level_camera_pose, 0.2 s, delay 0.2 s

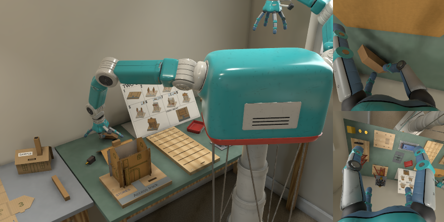R 480 392 1547, 0 100 0, -100 0 -3, 126, tips 0 -73 123, 72 0 123, 0 72 123, -72 0 123. L -346 905 1416, 3 97 25, -8 25 -96, 31, tips 0 -8 113, 97 0 108, 0 -52 123, -94 0 109. Base. Camera 931, -1 47 88, 100 2 0
R620598637500600500400500497126t500500500i500500500m500500500r500500500 L414726604503597525492525404031t500500500i500500500m500500500r500500500 B500500500

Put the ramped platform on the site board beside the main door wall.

L414728605503597525492525404031i499500500m500500499r498500498
